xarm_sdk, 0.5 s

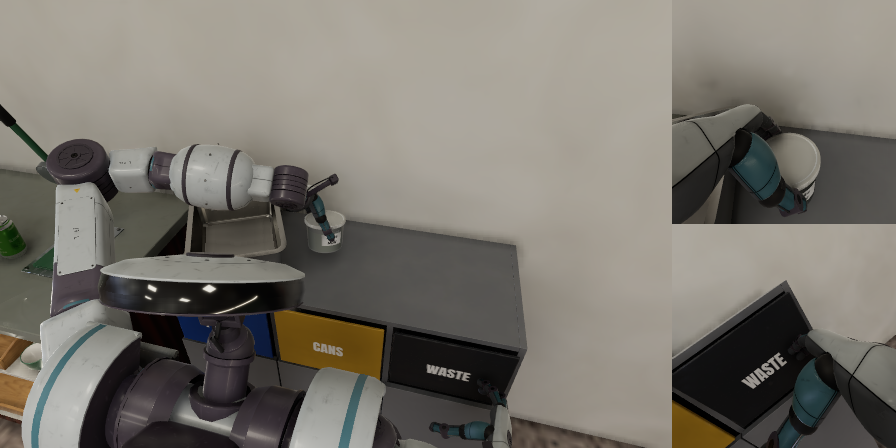R 429 -397 761, 54 71 -45, 79 -61 -1, 119, tips 21 -28 144, 30 144 145, 6 144 146. L 728 23 1008, 16 -33 -93, -85 -52 4, 103, tips 26 1 153, 27 -130 153, 5 -116 155. Camera -163 -262 1721, 77 21 -61, 26 -97 -1
right.set_servo_cartesian([428.9, -396.5, 761.3, -178.2, -63.5, 50.6])
right.set_gripper_position(850)
right.move_thumb(21.2, -28.0, 143.8)
right.move_index(29.9, 144.0, 144.8)
right.move_middle(5.5, 143.9, 146.1)
left.set_servo_cartesian([728.3, 23.4, 1007.9, 177.5, -21.4, -57.5])
left.set_gripper_position(739)
left.move_thumb(25.6, 1.1, 153.3)
left.move_index(27.4, -129.6, 152.8)
left.move_middle(4.8, -115.9, 155.4)

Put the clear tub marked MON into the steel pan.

right.set_servo_cartesian([428.6, -396.4, 761.4, -178.2, -63.5, 50.7])
right.move_thumb(21.3, -27.3, 143.7)
right.move_index(30.0, 144.0, 144.8)
right.move_middle(5.6, 143.7, 146.1)
left.set_servo_cartesian([725.1, 54.0, 1066.7, 179.6, -22.1, -57.7])
left.set_gripper_position(635)
left.move_thumb(26.1, -7.2, 154.1)
left.move_index(26.6, -124.9, 154.1)
left.move_middle(5.4, -109.5, 154.5)
